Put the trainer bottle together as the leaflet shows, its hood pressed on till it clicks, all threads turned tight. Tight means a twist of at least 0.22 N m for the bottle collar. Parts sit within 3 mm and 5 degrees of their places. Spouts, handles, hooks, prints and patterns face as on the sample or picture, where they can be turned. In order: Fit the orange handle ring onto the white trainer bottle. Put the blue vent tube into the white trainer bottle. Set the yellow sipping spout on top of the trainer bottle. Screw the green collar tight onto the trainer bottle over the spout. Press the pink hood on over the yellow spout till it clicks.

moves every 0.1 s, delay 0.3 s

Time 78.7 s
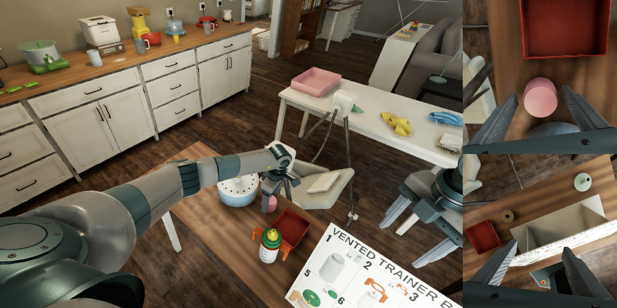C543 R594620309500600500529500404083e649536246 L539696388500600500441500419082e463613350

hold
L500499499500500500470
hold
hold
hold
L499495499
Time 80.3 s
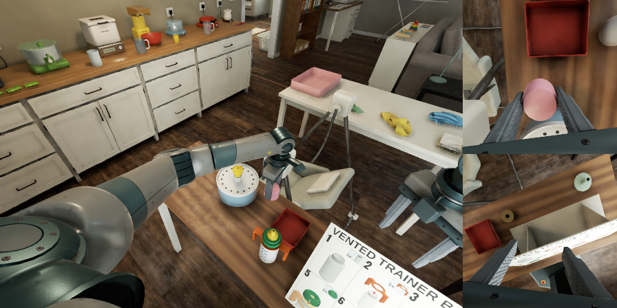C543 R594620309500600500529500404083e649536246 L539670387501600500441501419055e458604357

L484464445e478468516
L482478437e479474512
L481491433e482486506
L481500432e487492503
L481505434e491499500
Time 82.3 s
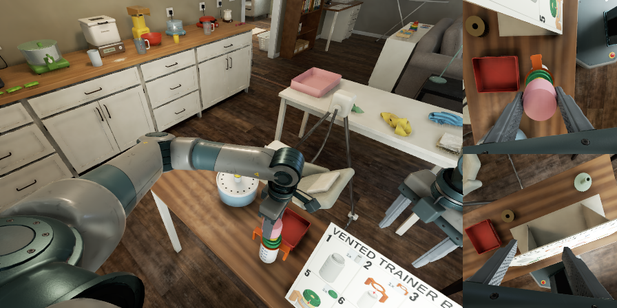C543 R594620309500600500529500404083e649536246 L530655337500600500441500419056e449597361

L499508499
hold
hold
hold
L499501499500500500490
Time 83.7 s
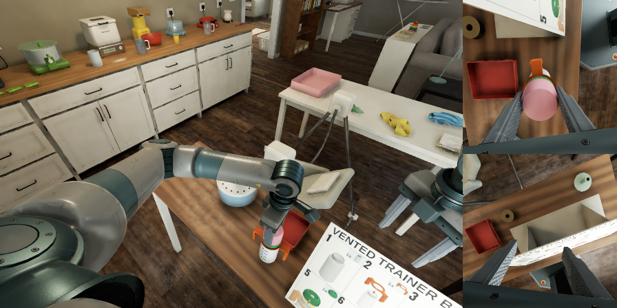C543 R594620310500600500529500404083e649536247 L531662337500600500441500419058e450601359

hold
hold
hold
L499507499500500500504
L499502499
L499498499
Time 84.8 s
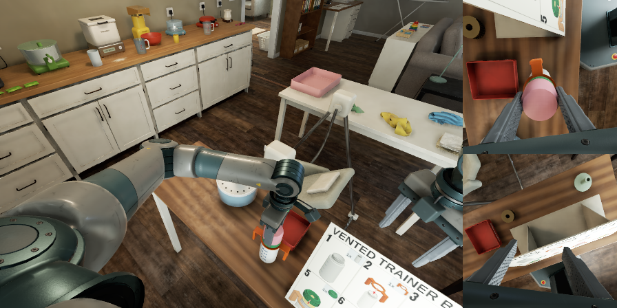C543 R594620309500600500529500404083e648536246 L531662336500600500441500419058e450601359

hold
hold
L499500499
L499502499
L499503499
hold
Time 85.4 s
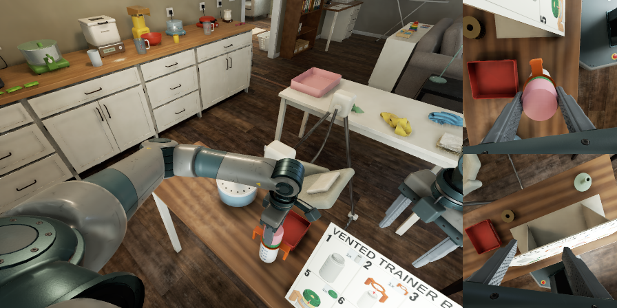C543 R594620309500600500529500404083e649536246 L531661336500600500441500419058e450601359

L499501499
hold
hold
hold
L499500499500500500530
hold
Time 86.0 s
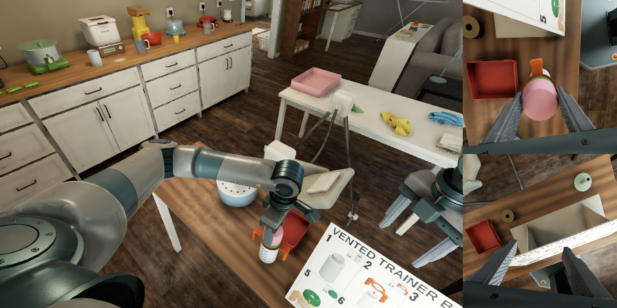C543 R594620309500600500529500404083e649536246 L531662336500600500441500419058e449601359

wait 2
L499499500
L499500502500502500500
L497501504500504500500
L495503508500509500500
L493504512500513500500
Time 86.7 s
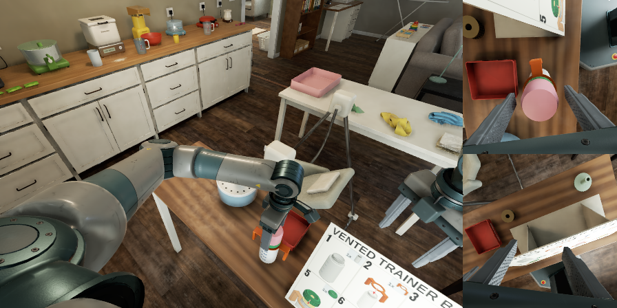C543 R594620309500600500529500404083e649536246 L531662336500600500441500420088e449601359

L491505515500517500500
L490506517500520500500
L489508518500521500500
L490509518500520499500
L491512515500518499500
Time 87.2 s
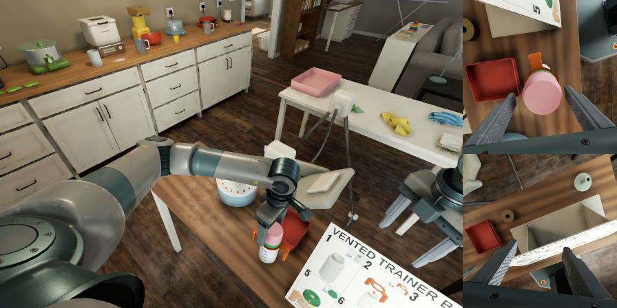C543 R594620309500600500529500404083e649536246 L529664341500600500428500430088e445599360

L492514513501514500500
L495516508501509500500
L496515504
L498511501
hold
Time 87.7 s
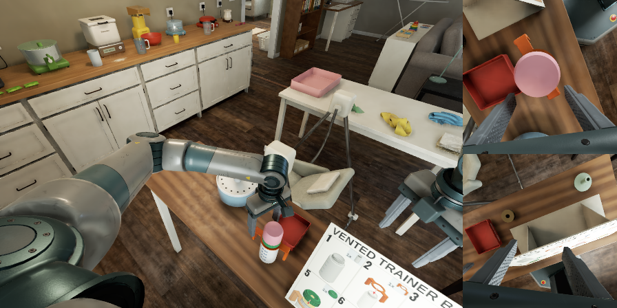C543 R594620309500600500529500404083e649536246 L525669347500600500413500450088e441597361

L499501500500500500500
hold
hold
L500499499
L500499499500500500460
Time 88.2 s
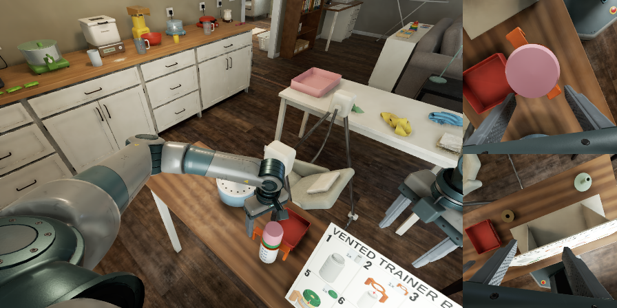C543 R594620309500600500529500404083e649536246 L525673349500600500411500454088e440598360

L500499499500500500460
L499499499500500500460
L499499499500500500471
hold
hold
hold
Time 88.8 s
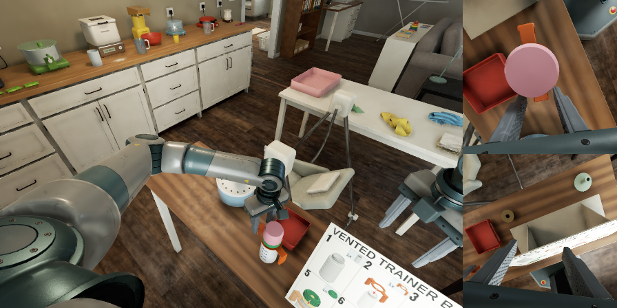C543 R594620309500600500529500404083e649536246 L525673349500600500411500454025e440598360

hold
L501499499500502500500
L502499500500504500500
hold
hold
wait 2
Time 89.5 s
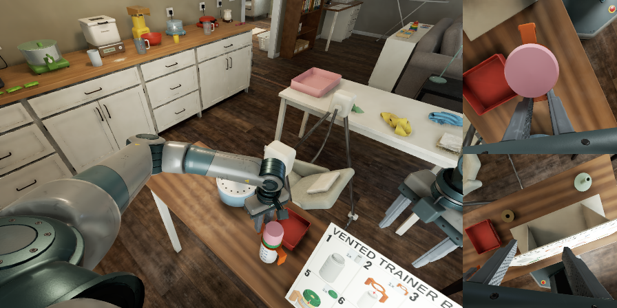C543 R594620309500600500529500404083e649536246 L525673349500600500410500456025e441598360

L499499499500500500531
hold
hold
hold
L500496499
L500489499
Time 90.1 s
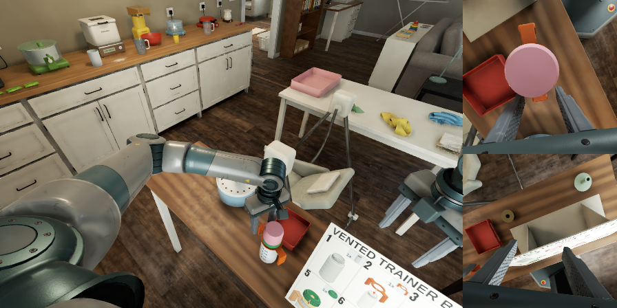C543 R594620309500600500529500404083e649536246 L525673349500600500410500457056e441598360

L498476499
L494461498
L484454495
L469455490
L455461486
L445467483500500500500
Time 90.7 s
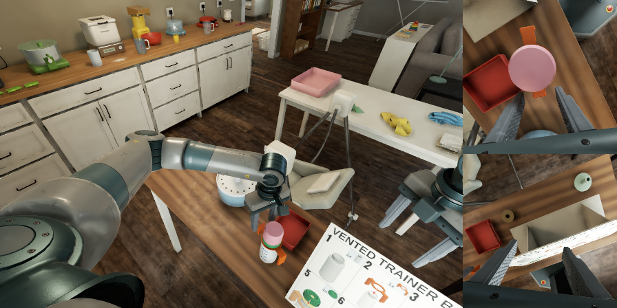C543 R594620309500600500529500404083e649536246 L524664349500600500410500457056e439593362

L442472482
L443475482
L451479484
L464485488
L477490492
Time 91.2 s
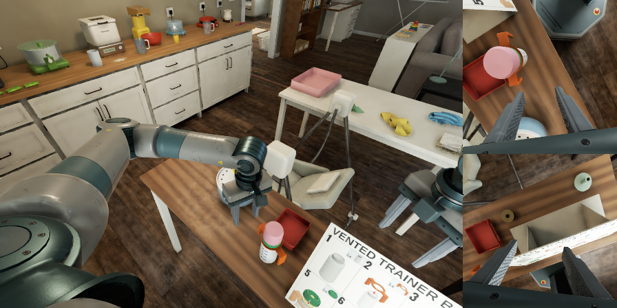C543 R594620309500600500529500404083e649536246 L505649343501600501410501457056e420584361

hold
hold
L499499498
hold
hold
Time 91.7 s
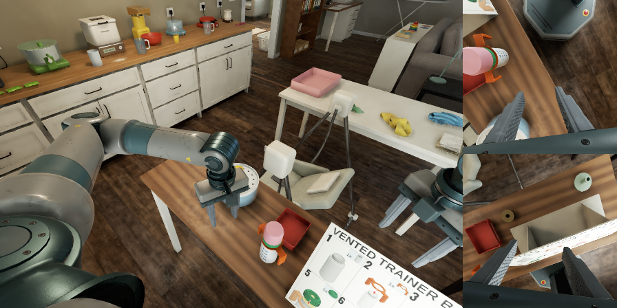C543 R594620309500600500529500404083e649536246 L493644339500600500410501457056e410581359

hold
hold
hold
hold
hold
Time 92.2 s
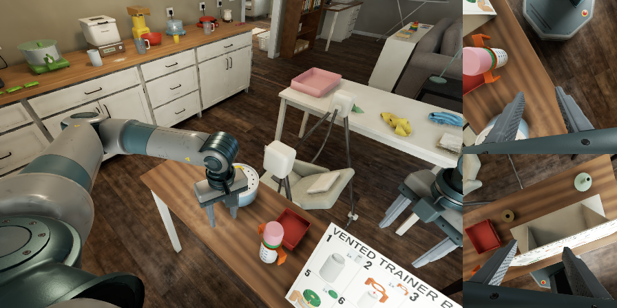C543 R594620309500600500529500404083e649536246 L493644339500600500410500457056e410581359

hold
hold
hold
hold
hold
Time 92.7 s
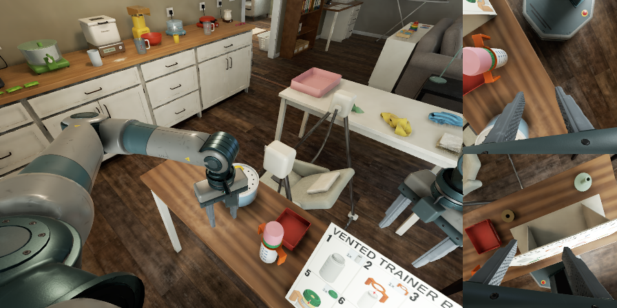C543 R594620309500600500529500404083e649536246 L493644339500600500410500457056e410581359

done
